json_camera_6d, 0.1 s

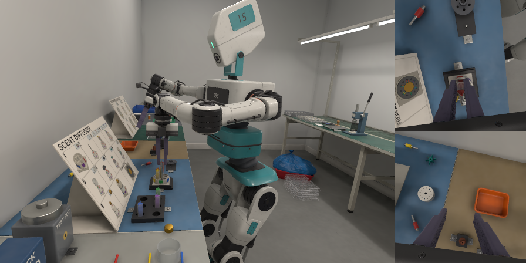R -319 -40 1251, -42 90 15, -18 -24 95, 60. L -150 128 969, -4 97 23, 100 2 10, 16. Base. Camera 449, 5 -97 -24
{"right": {"position": [-0.319, -0.040, 1.251], "rotation": [-0.890, -0.373, -0.262, -0.180, -0.241, 0.954], "gripper": 0.060}, "left": {"position": [-0.150, 0.128, 0.969], "rotation": [-0.088, -0.236, 0.968, 0.995, 0.023, 0.096], "gripper": 0.016}, "base": [0.000, 0.000, 0.000]}

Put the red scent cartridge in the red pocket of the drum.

{"right": {"position": [-0.319, -0.040, 1.251], "rotation": [-0.890, -0.373, -0.262, -0.180, -0.241, 0.954], "gripper": 0.060}, "left": {"position": [-0.151, 0.139, 0.972], "rotation": [-0.089, -0.238, 0.967, 0.995, 0.025, 0.097], "gripper": 0.000}, "base": [0.000, 0.000, 0.000]}
